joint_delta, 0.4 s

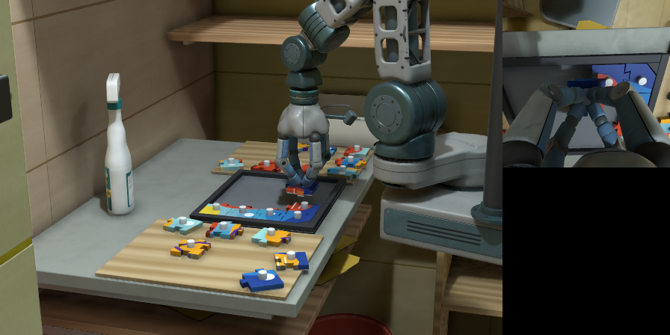R joints -68 80 -2 140 0 42 -71, 364 102 71, 0 0 -100, 51 86 0, 9, tips 0 -14 157, 14 0 157, 0 14 157, -14 0 157. Torso joints 551. Base. Camera -466 1528 614, 53 -79 -30, -83 -55 -2

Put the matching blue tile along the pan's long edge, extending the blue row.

R445599537471509494440491t500508496i489500494m500489494r510500494 T498 B500500500
